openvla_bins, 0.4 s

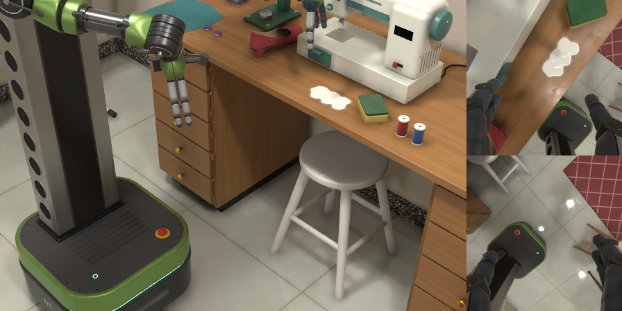R -126 -127 1711, 12 77 62, 13 61 -78, 126, tips 0 -75 146, 12 74 147, -12 74 147. L 230 -340 1984, 13 80 59, -29 60 -75, 119, tips 0 67 148, 12 -68 149, -12 -68 149. Camera 1131, -1 -79 -62

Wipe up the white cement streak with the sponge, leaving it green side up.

128 128 128 128 128 128 255 128 128 128 128 128 128 128 128 128 150 151 118 123 128 71 231 128 129 127 128 128 127 128 128 127
